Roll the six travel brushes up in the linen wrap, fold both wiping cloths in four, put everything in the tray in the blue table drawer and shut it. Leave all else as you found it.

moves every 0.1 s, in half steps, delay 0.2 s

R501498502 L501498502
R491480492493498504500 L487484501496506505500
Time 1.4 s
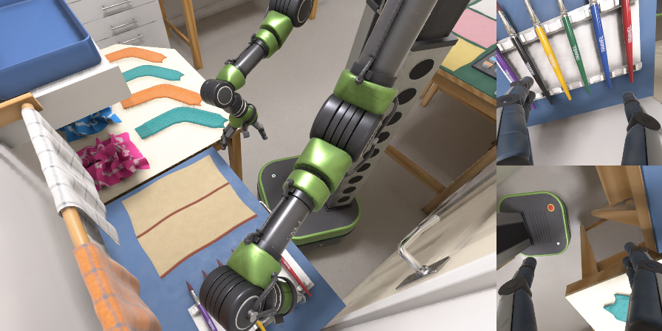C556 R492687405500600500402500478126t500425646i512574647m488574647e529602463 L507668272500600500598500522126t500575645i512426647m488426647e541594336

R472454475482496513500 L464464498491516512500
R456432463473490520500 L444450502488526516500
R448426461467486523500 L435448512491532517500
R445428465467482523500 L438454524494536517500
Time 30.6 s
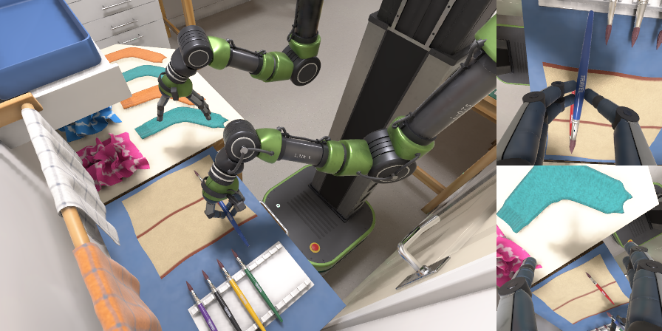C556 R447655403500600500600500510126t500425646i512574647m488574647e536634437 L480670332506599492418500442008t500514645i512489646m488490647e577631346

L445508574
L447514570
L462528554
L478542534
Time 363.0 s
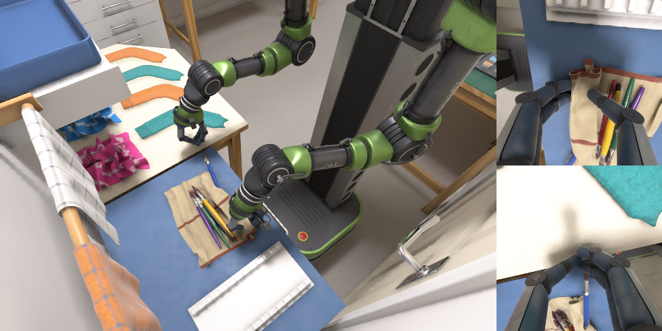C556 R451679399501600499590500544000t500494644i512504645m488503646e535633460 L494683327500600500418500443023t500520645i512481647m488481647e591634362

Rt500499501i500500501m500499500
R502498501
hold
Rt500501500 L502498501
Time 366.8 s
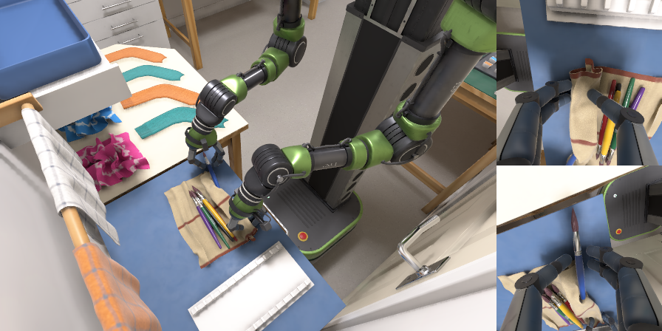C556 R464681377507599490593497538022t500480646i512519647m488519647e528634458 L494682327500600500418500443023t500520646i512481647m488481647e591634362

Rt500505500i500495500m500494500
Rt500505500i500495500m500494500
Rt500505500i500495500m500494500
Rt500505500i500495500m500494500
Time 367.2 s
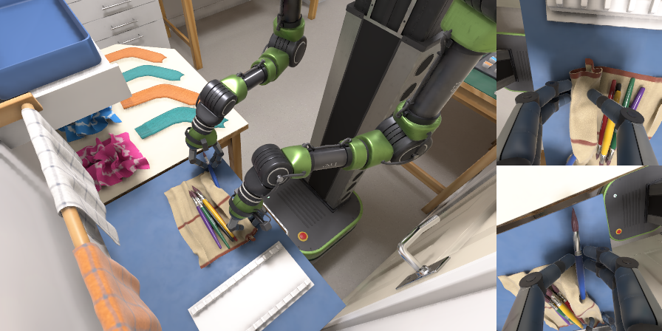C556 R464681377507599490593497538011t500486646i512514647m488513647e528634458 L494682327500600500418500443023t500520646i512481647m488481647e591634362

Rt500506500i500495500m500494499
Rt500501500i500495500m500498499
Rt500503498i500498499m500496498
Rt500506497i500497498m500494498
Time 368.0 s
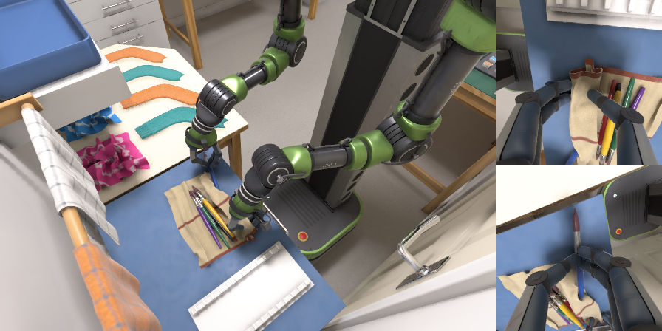C556 R464681377507599490593497538000t500494645i512506646m488506647e528634458 L494682327500600500418500443023t500520646i512481647m488481647e591634362

hold
hold
hold
hold
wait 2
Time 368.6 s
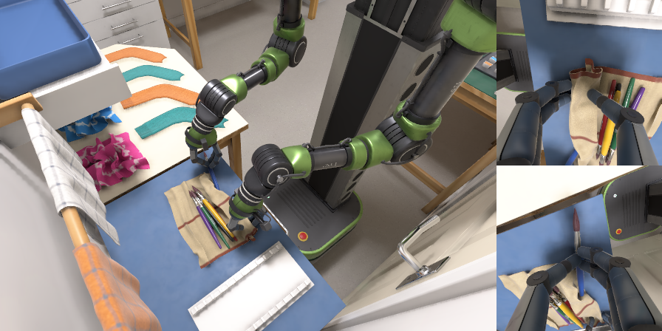C556 R464681377507599490593497538000t500495644i512506646m488505646e528634458 L494682327500600500418500443023t500520646i512481647m488481647e591634362

hold
hold
hold
Lt500500499
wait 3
Rt500502499i500499499m500497499 Lt500501501
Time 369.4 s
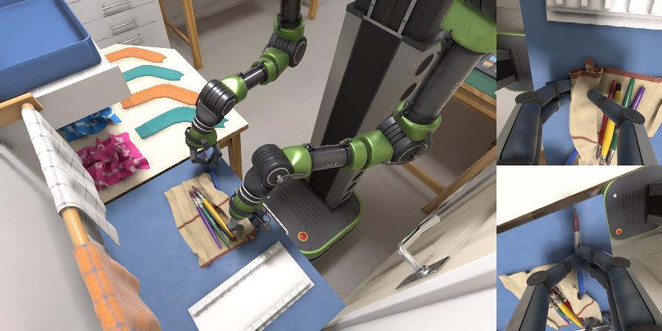C556 R464681377507599490593497538000t500495644i512506646m488505646e528634458 L494683327500600500418500443023t500520645i512481647m488481647e591634362

Rt500497500i500503500m500502500
Rt500490501i500509500m500510500
Rt500486501i500512501m500514500
Rt500488501i500510501
hold
Ri500503500
hold
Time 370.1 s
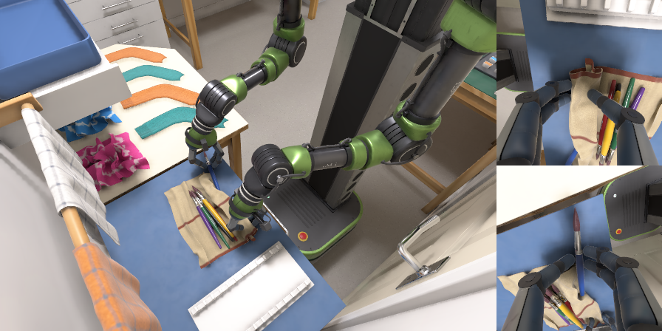C556 R464681377507599490593497538018t500482645i512517647m488517646e528634458 L494683327500600500418500443023t500521645i512481647m488481647e591634362

Lt500500501
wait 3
R500500500502500501500
R501504498505500503500 Lt500500499
R503506500510500507500
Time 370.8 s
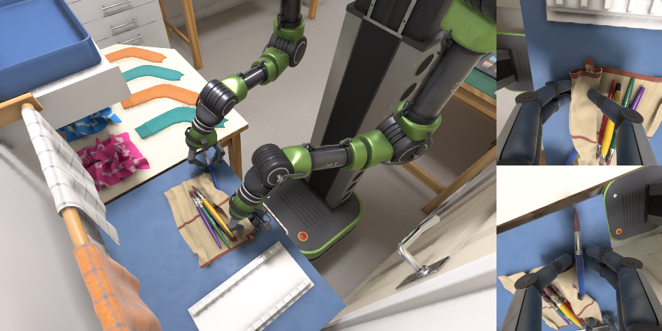C556 R464681377507599491593497538022t500480645i512519646m488519646e528634458 L494682327500600500418500443022t500520646i512481647m488481647e591634362

R504508498513500509500
R503508500513500509500
R503506500510500507500
hold
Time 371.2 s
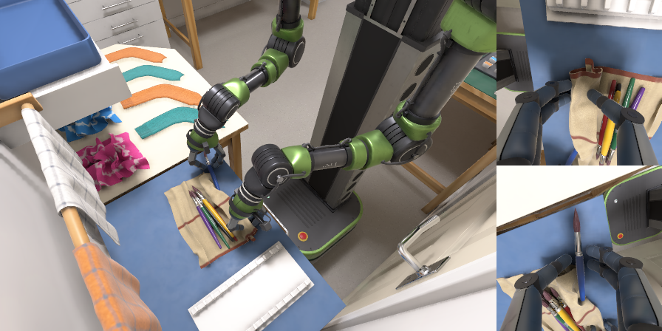C556 R464683377502600497593499538022t500480645i512519646m488519646e527634457 L494683327500600500418500443022t500520645i512481647m488481647e591634362

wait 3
R501500498 Lt500501501
R501502498
hold
hold
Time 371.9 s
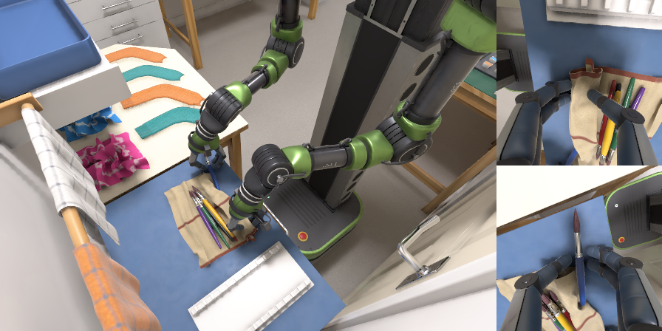C556 R464683377500600500593500538022t500480645i512519646m488519646e527634457 L494683327500600500418500443023t500520645i512481647m488481647e591634362

Rt500504500i500496500m500497500
Ri500495500m500496500
Rt500504500m500496500
R503502502502500501500t500504500i500495500m500496500
Rt500504500i500495500m500496500
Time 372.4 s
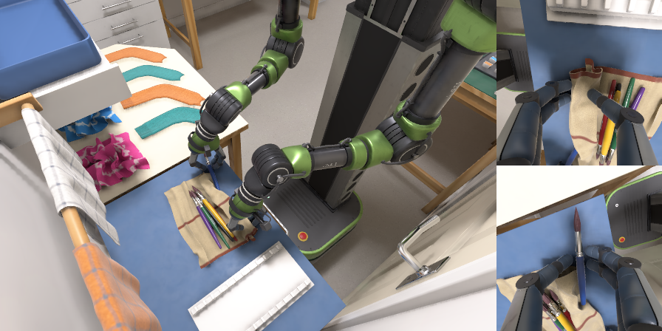C556 R464683377500600500593500538017t500483645i512516646m488517646e526634456 L494682327500600500418500443023t500520646i512481647m488481647e591634362

Rt500504500i500495500m500496500
Rt500499500i500499500m500496500
R502502501t500501500i500499500m500499500
Rt500505498i500496499m500497499
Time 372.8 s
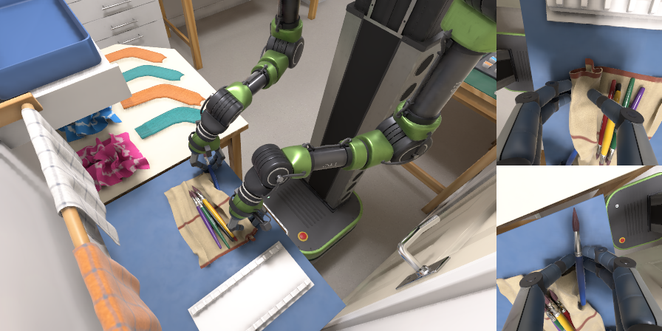C556 R464683377500600500593500538010t500486646i512512647m488513647e526634456 L494682327500600500418500443023t500520646i512481647m488481647e591634362

Rt500510496i500494497m500495497
Rt500511496i500492497m500493497 Lt500500499
Rt500510496i500492497
Rm500493497
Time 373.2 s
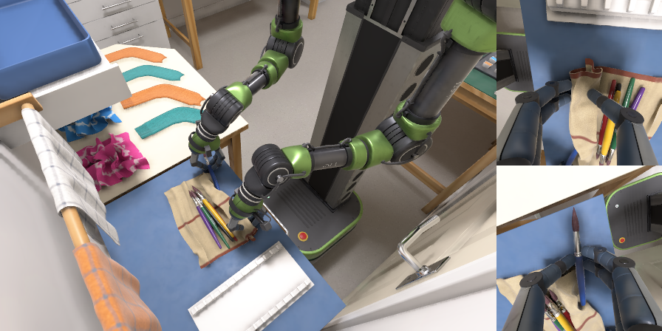C556 R465683377500600500593500538007t500487645i512511646m488512646e526634456 L494682327500600500418500443023t500520646i512481647m488481647e591634362

hold
Lt500500501
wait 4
R499500504
R499500509 Lt500501500
R497500515
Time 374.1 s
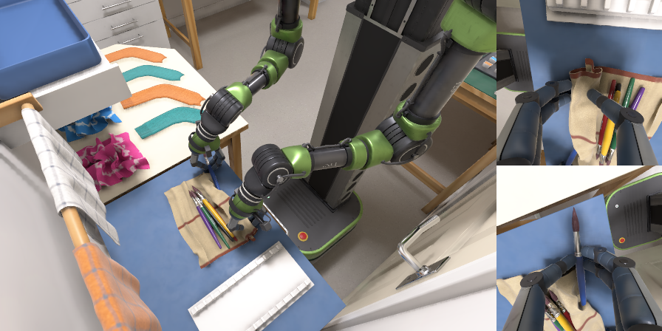C556 R465683377500600500593500538007t500488645i512511646m488512646e526634456 L494682327500600500418500443022t500520646i512481647m488481647e591634362

R494500518
R494498523
R494498523
R493498524
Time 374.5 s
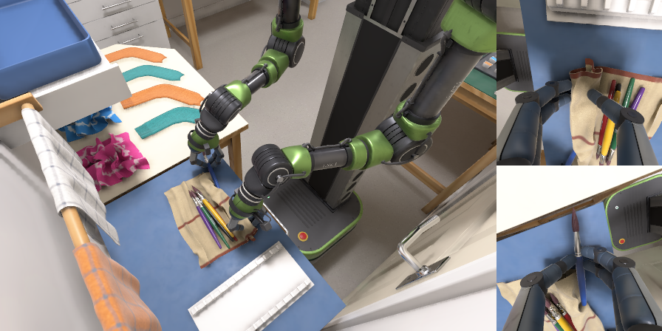C556 R463683380500600500593500538007t500487645i512511646m488512646e527634458 L494682327500600500418500443023t500520646i512481647m488481647e591634362

R491498523
R493498524
R493500524
R493498524
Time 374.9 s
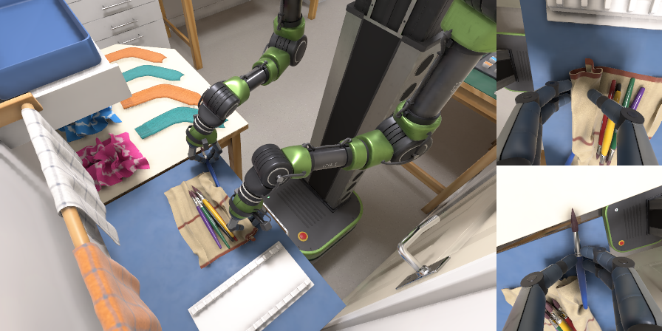C556 R462683383500600500593500538005t500489644i512510646m488511646e529634459 L494682327500600500418500443023t500520645i512481647m488481647e591634362

R491498523
R491498523
R493498524
R494498523
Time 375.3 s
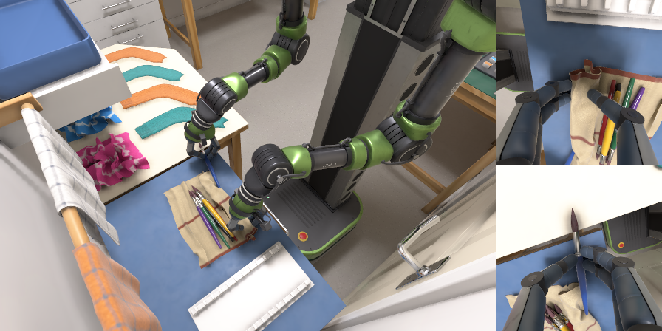C556 R460683388500600500593500538005t500489644i512510646m488511646e531633461 L494683327500600500418500443023t500520645i512481647m488481647e591634362

R495498521
R496498517
R496498512
hold
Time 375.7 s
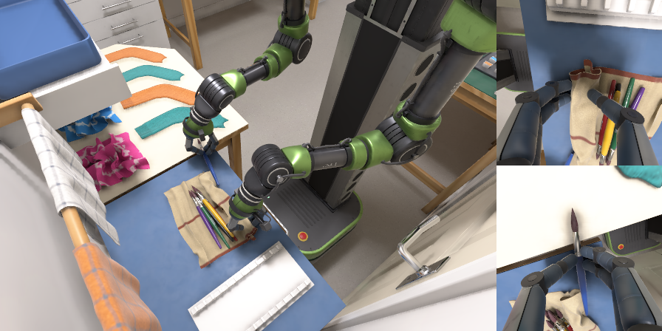C556 R459683392500600500593500538004t500489644i512510646m488511646e533633462 L494683327500600500418500443023t500520645i512481647m488481647e591634362

Rt500501500i500496498m500496499
Rt500497502i500499500m500499501
hold
Rt500498501
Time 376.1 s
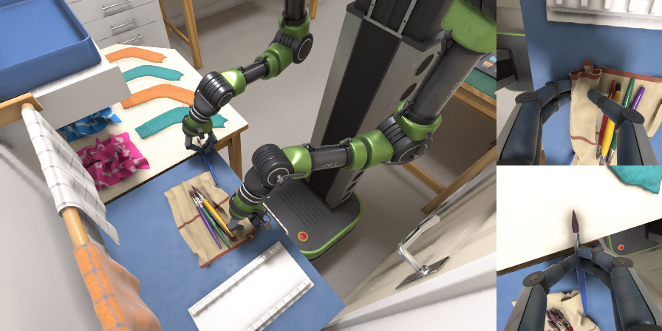C556 R458682392500600500593500538000t500493643i512507645m488508645e533633462 L494683327500600500418500443023t500521645i512481647m488481647e591634362

Rt500500501
R502500501t500501500
R502496501t500500499i500501500m500501500 Lt500499500
R502494501t500499499i500503500m500503500
R500492500t500497500i500504500m500504500
Rt500494500i500507500m500506500
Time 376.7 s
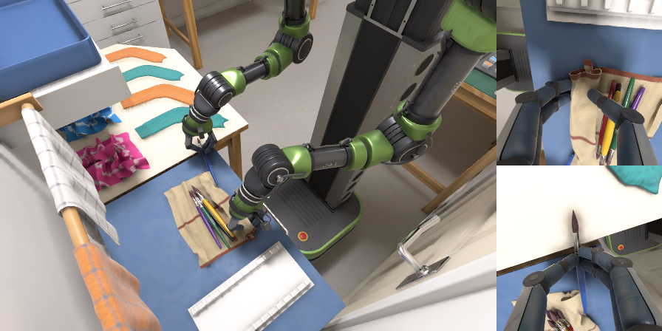C556 R458682392500600500593500538000t500491644i512507645m488508646e533633462 L494683327500600500418500443023t500520645i512481647m488481647e591634362

Rt500493501i500508501m500507501 Lt500501500
Rt500493501i500507501
Ri500505501m500504501
Rt500497501
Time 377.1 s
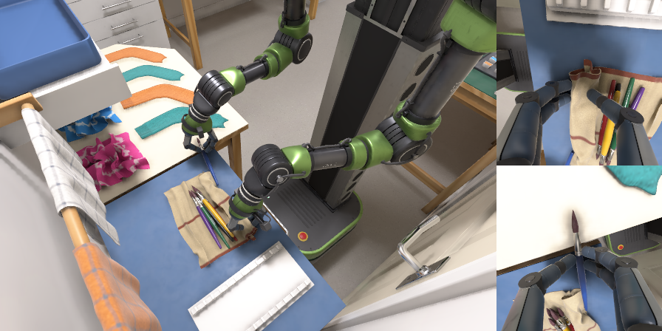C556 R458681392500600500593500538011t500486644i512513645m488514646e533633462 L494683327500600500418500443022t500520645i512481647m488481647e591634362

hold
R504498498m500501500
R506498492
R508498486
R509500480
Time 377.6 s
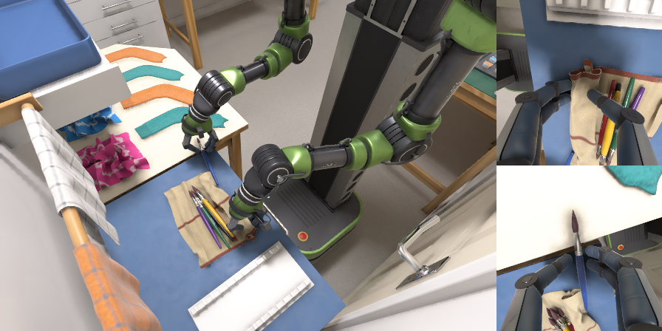C556 R458681392500600500593500538020t500481645i512518646m488518646e533633462 L494683327500600500418500443023t500520645i512481647m488481647e591634362

R512500476
R513502475
R511506478 Lt500500501
R509510484
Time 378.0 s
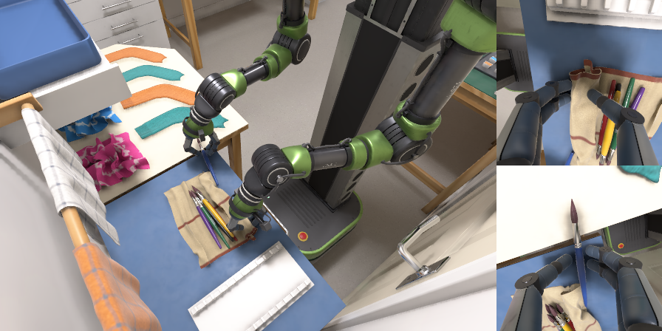C556 R460681388500600500593500538020t500481645i512518646m488518646e531633460 L494683327500600500418500443023t500520645i512481647m488481647e591634362

R504512491
R503512495 Lt500501500
hold
hold
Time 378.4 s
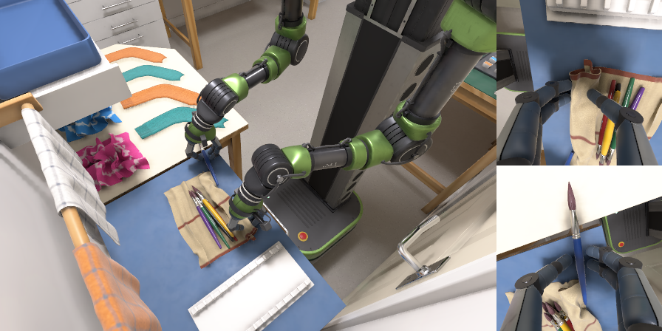C556 R461683385500600500593500538020t500481645i512518646m488518646e530633460 L494682327500600500418500443022t500520646i512481647m488481647e591634362

hold
Ri500501500
Rt500499501
Rm500501501
Rt500503500i500497500m500497500
Rt500505500i500496500m500496500
Ri500496500m500495500
Rt500505500i500496500m500495500
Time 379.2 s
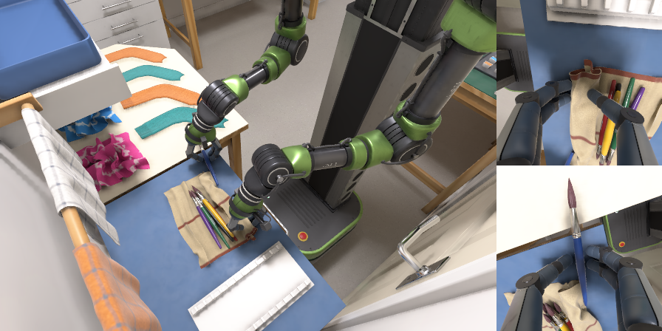C556 R461683385499600500593500538019t500482645i512517646m488517647e530633460 L494682327500600500418500443023t500520646i512481647m488481647e591634362

Rt500505500i500496500m500495500
Rt500499500i500496500m500499500
Rt500501499i500499499m500499499
Rt500505498i500497499m500496499
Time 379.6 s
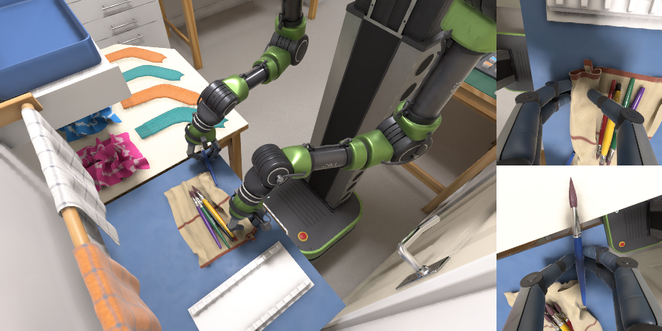C556 R461683385499600500593501538011t500486646i512514647m488514647e530633460 L494682327500600500418500443023t500520646i512481647m488481647e591634362

Rt500509497i500496498m500494498
Ri500495498
Rt500508497i500494498m500493498
hold
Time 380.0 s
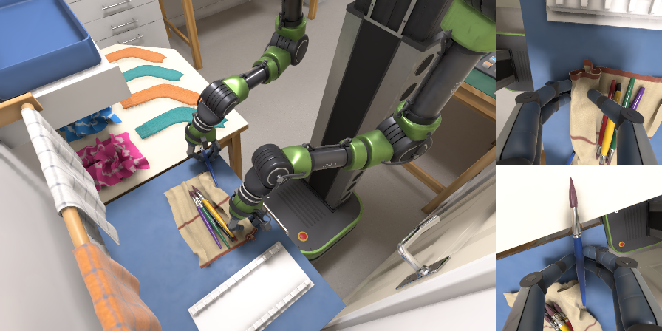C556 R461683385500600500593500538009t500487645i512513646m488513646e530633460 L494682327500600500418500443023t500520646i512481647m488481647e591634362

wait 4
R502496501 L502492501
R502488497 L501484498
R503476490 L501472496500498500500
R504468481500498500500 L500464490500496500500
R505468469500496500500 L498462479500494500500
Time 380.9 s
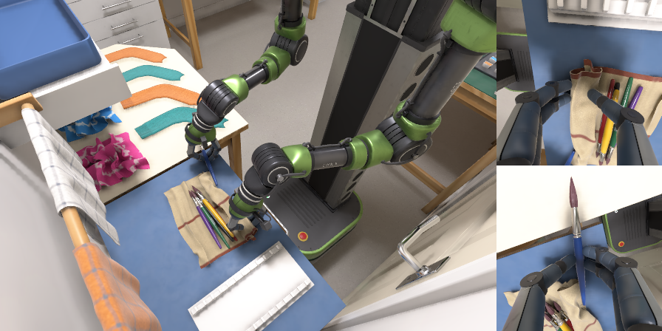C556 R461682384500600500593500538009t500487645i512513646m488513647e530633460 L494681327500600500418500443023t500521646i512481647m488481647e591634362

R506474457500492500500 L496466468500494500500
R505480452500490500500 L493472461500494500500
R504484449498488499500 L492476460500494500500
R505484447498490499500 L492478460500494500500
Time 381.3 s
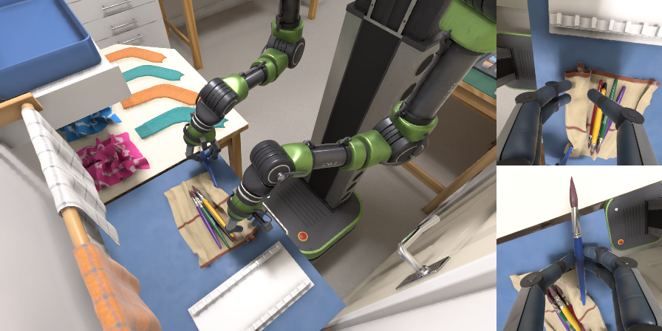C556 R462677378500600500591500540009t500487645i512513646m488513647e527634456 L494675323500600500420500441023t500521646i512481647m488481647e589634361

R507486449500490500500 L492478460
R507488449500490500500 L492482463499496502500
R505490447500490500500 L490484469499496502500
R505492447498490499500 L490490473
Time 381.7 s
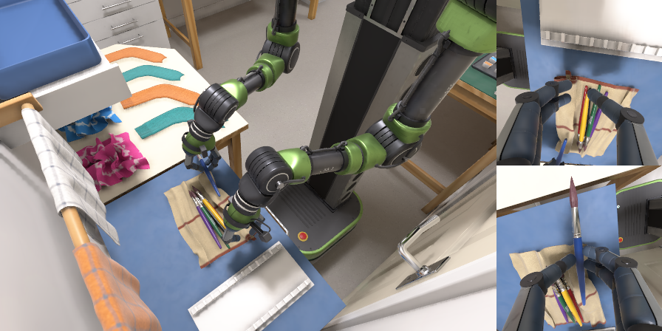C556 R463675369500600500589500547009t500487645i512513646m488513647e523634450 L492671315500600500421500438023t500521646i512481647m488481647e584634359

R508494447497490500500 L487492476498498499500
R508496447499490502500 L488494479
R510498448500490500500 L487496481
R508496447500492500500 L486498482
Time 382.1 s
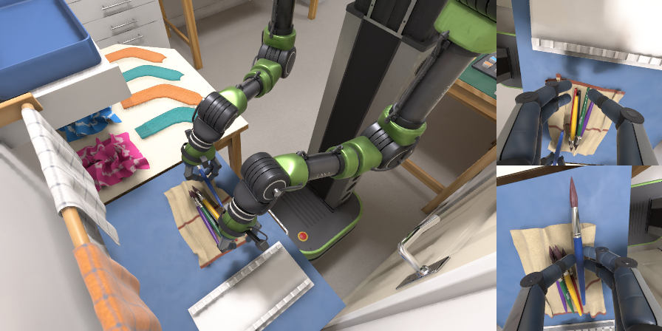C556 R464674358500600500585500553009t500487645i512513646m488513647e518634442 L489669310500600500423500437023t500521646i512481647m488481647e579634357

R508498447498492499500 L486498485
R508498447498492499500 L486498485
R508498447500490500500 L486498485
R508498451500490500500 L486498485
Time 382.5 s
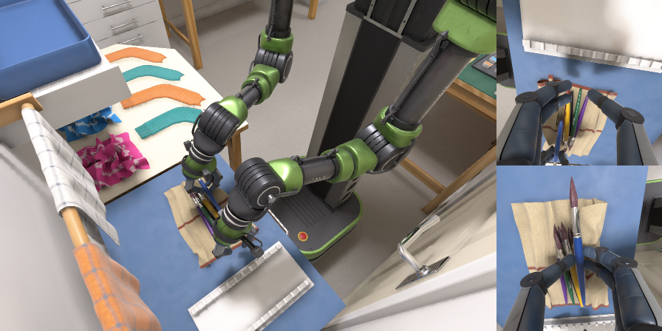C556 R465673349500600500582500557009t500487645i512513646m488513647e516633437 L487669307501600500423500436023t500521646i512481647m488481647e576633355

R508498454499492502500 L488500486
R507498463497494500500 L490498490
R506500475 L495498494
R502498487
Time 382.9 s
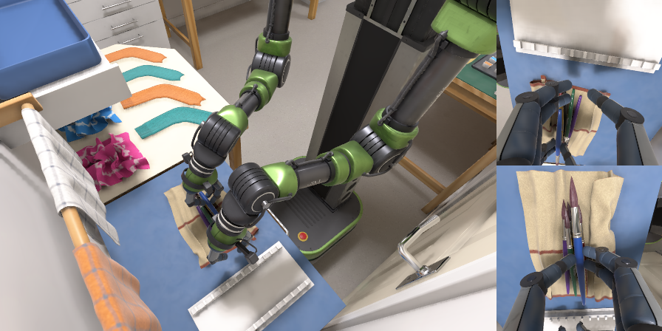C556 R466673340500600500579500561009t500487645i512513646m488513647e514632430 L484669304501600500423500437023t500521646i512481647m488481647e573633353

R502498497500498500500
hold
hold
hold
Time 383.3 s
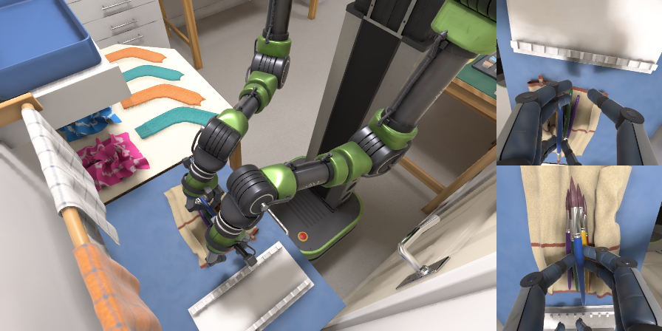C556 R467673337500600500578500562009t500487645i512513646m488513647e513631427 L484669303500600500423500437023t500521646i512481647m488481647e572633353

R500502503
R500504503500502500500
R500510503
R499512502500504500500
R498514503
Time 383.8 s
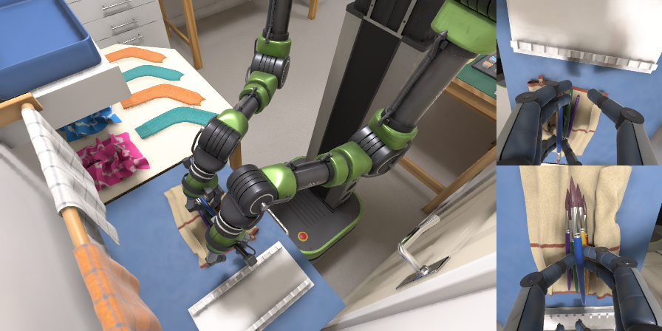C556 R467674337500600500578500562009t500487645i512513646m488513647e513631428 L484669303500600500423500437023t500521646i512481647m488481647e572633353

R498514503
R499512504500502500500
R500508503
hold
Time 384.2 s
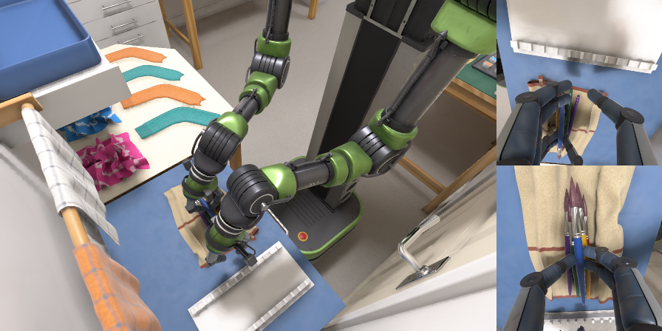C556 R466677338500600500579500561009t500487645i512513646m488513647e513631428 L484669303500600500423500437023t500521646i512481647m488481647e572633353

hold
Rt500506498i500495498
Rt500502499i500498499m500497499
Rt500499500i500501500m500501500
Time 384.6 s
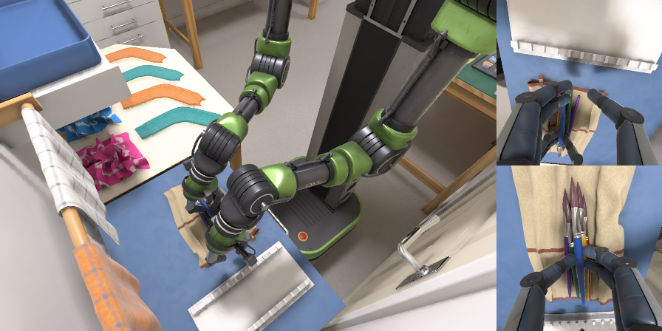C556 R466677338500600500580500560009t500487645i512513646m488513647e513631428 L484669303500600499423500437023t500521646i512481647m488481647e572633353

Rt500498500i500502500m500502500
Rt500497500i500503500m500504500
Ri500504500m500504500
R500500503t500498500i500502500
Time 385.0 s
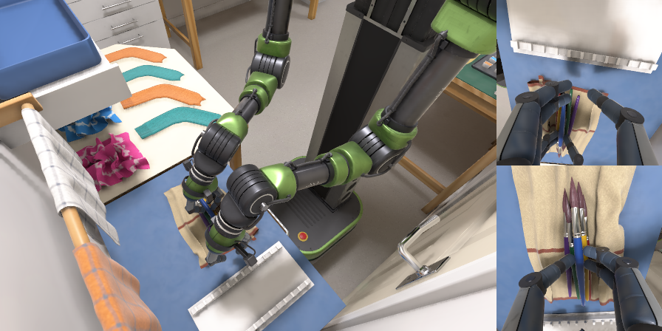C556 R466677338500600500580500560013t500485645i512514646m488514647e513631428 L484669303500600500423500437023t500521646i512481647m488481647e572633353

hold
Rt500499500i500501500
Rt500499500
Rt500499500
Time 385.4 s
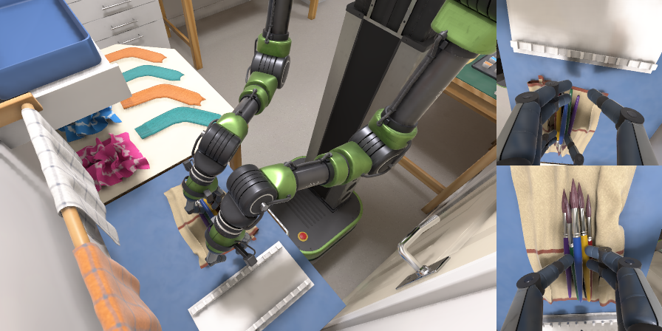C556 R466678338500600500580500560018t500483645i512517646m488518647e513631428 L484669303500600500423500437023t500521646i512481647m488481647e572633353

Rt500499500
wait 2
R502488501
R500476503
R494462508
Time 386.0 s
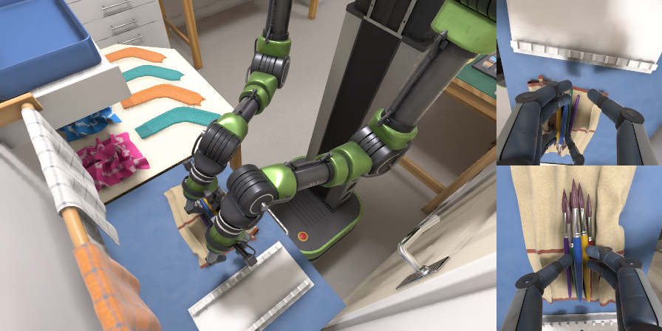C556 R466677338500600500580500560020t500481645i512518646m488518647e513631428 L484669303500600500423500437023t500521646i512481647m488481647e572633353

R484458518500502500500
R470464532
R458474546500504500500
R450484553
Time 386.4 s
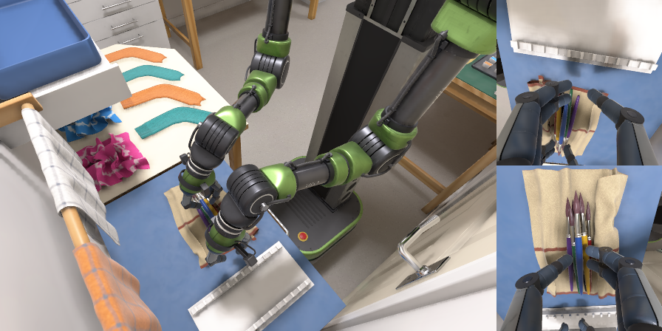C556 R464671340500600500580500560020t500481645i512518646m488518647e513631428 L484669303500600500423500437023t500521646i512481647m488481647e572633353

R446490555500504500500
R446492555
R446494555500504500500
R446492555
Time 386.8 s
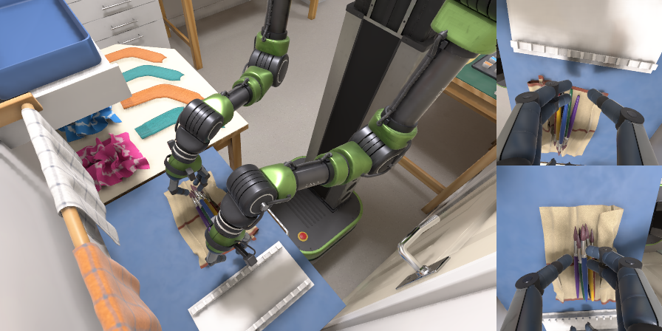C556 R455669349500600500581500558020t500481645i512518646m488518647e512632431 L484669303500600500423500437023t500521646i512481647m488481647e572633353

R446492555502504501500
R447492553
R452494550
R462496539499502502500
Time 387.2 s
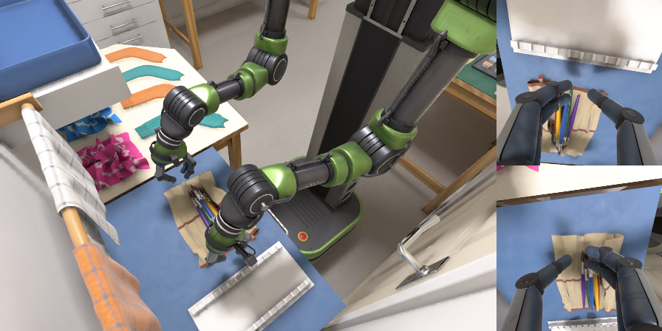C556 R444667360500600500583500556020t500481645i512518646m488518647e511632435 L484669303500600500423500437023t500521646i512481647m488481647e572633353

R475496529
R487496515
R495498507
L500500500
